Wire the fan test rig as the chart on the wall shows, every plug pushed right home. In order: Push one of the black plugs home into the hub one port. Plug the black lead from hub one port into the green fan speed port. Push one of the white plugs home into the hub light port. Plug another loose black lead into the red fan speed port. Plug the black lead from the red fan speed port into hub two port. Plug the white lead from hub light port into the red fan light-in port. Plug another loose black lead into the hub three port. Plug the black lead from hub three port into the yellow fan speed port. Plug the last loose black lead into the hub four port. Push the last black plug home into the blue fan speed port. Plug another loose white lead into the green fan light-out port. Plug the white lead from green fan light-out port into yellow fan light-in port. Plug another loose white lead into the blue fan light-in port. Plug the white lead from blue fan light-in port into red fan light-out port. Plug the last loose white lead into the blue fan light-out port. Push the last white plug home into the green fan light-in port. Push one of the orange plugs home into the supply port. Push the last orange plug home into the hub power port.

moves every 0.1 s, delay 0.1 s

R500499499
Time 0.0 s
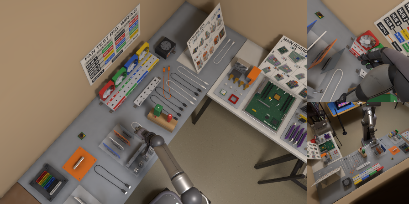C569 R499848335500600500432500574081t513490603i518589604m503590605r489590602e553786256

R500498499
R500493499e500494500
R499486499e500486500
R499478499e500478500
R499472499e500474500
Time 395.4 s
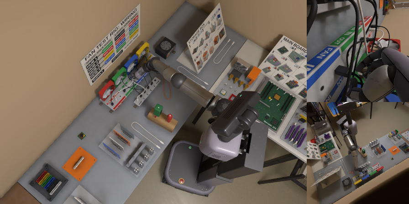C569 R486898456454582534440500420007t514525590i515554591m505537562r491534556e550819409

R510474492498500497500
R512462491496500493500
R510451492493500488500
R507446494491500483500
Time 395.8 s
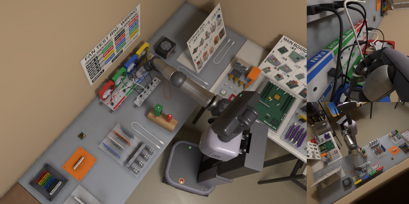C569 R488891454456583533440500420007t514525590i515553591m505537562r491534556e548810407

R503448497490501481500
R501455499490501482500
R500467500493501486500
hold
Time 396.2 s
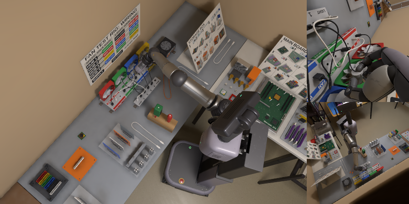C569 R490875452472593523440502420007t514525590i515553591m505537562r491534556e548803404

hold
R501497499
hold
hold
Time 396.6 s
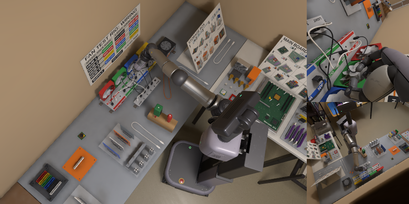C569 R490870452479596519440503420007t514525590i515553591m505537562r491534556e548803405

B504499500
B515494500
R499500499 B528489500
B535487499
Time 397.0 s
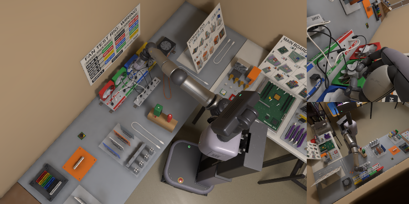C569 R488869454479596520440503420007t514525590i515553591m505537562r491534556e546803407

B531489499
B518493500
hold
hold
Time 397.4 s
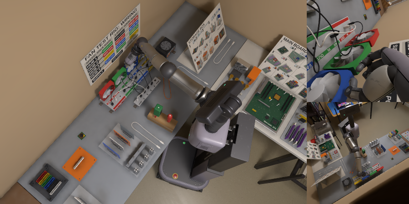C569 R476872463480596519440503420007t514525590i515553591m505537562r491534556e536803415

hold
hold
hold
hold
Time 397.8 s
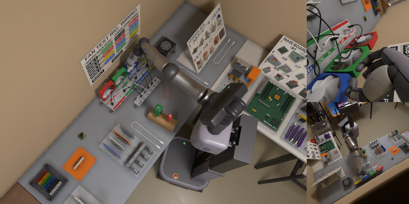C569 R478870462479596520440503420007t514525590i515553591m505537562r491534556e536803415

R501498498500500500500
hold
hold
hold
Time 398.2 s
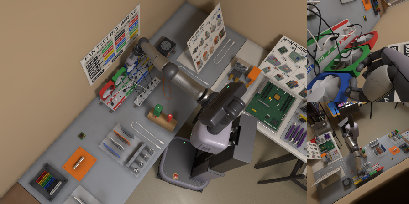C569 R478870462479596519440503420007t514525590i515553591m505537562r491534556e536803415

hold
hold
R512500498499500498500
R523501497498500496500
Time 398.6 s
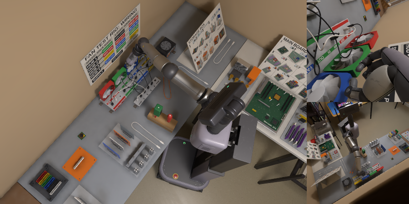C569 R478870462479596519440503420007t514525590i515553591m505537562r491534556e536803415

R539503497497500494500
R551505496495501491500i499501500
R562506496494501489500
R569507495494501488500
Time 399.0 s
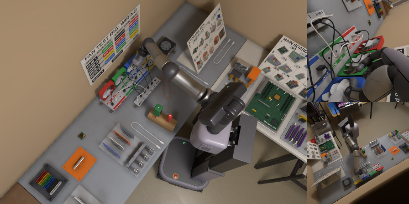C569 R491872460487598515440504420008t514525590i515553591m506537562r491534556e536798413

R572507495493500488500
R573507494493500487500
R573508494493501487500
R573508495493501487500
